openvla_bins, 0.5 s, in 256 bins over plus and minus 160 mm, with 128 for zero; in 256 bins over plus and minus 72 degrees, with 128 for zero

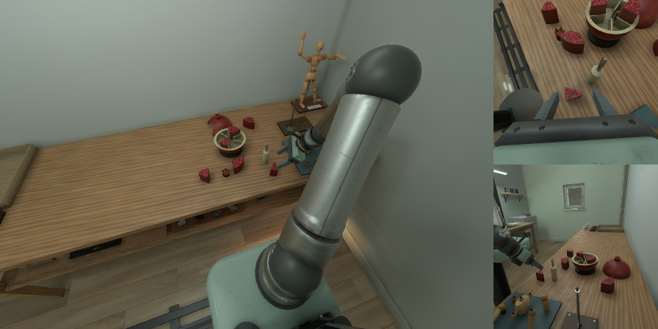R 145 -24 818, -57 41 71, 10 -82 56, 66. Camera 736, 0 -61 -79

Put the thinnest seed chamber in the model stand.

127 141 142 124 127 132 153
